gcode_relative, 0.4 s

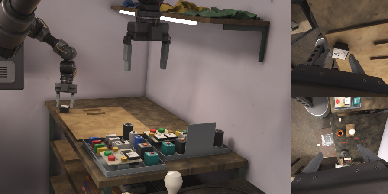R 461 -477 448, 0 0 -100, 97 26 0, 110. L 340 494 50, -10 -29 -95, 95 -31 0, 62. Camera 128 -1478 628, 31 92 -25, 95 -30 7

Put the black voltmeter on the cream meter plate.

T2 G91 G1 X0.1 Y-0.3 Z0.3 A0.0 B0.0 C0.0 S32.6
